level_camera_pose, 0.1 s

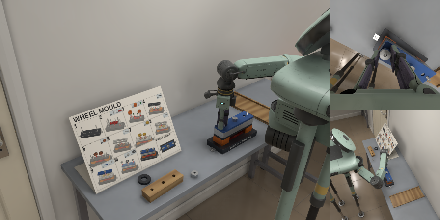R 247 738 1150, 0 100 0, 32 0 95, 28. Base. Camera 865, 0 50 86, 100 0 0
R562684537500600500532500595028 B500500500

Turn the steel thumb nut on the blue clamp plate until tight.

R562684537500600500577500564022
